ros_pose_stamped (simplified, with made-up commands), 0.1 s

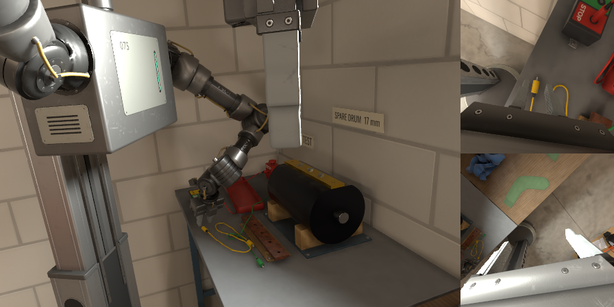R 476 -418 534, 0 0 -100, 0 -100 0, 110. L 129 304 46, -32 35 -88, 73 69 1, 32. Base. Camera 486 -688 577, -22 94 -26, 97 21 -9
right_pose: {position: {x: 0.4758, y: -0.4183, z: 0.5339}, orientation: {x: -1.000, y: 0.000, z: 0.000, w: 0.000}}
right_gripper: {position: 0.1100}
left_pose: {position: {x: 0.1294, y: 0.3039, z: 0.0463}, orientation: {x: -0.384, y: -0.891, z: -0.099, w: 0.222}}
left_gripper: {position: 0.0315}
base: {forward: 0.0000, left: 0.0000, turn_left: 0.000}

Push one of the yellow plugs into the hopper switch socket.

right_pose: {position: {x: 0.4759, y: -0.4178, z: 0.5340}, orientation: {x: -1.000, y: 0.000, z: 0.000, w: 0.000}}
left_pose: {position: {x: 0.1293, y: 0.3029, z: 0.0249}, orientation: {x: -0.381, y: -0.893, z: -0.094, w: 0.221}}
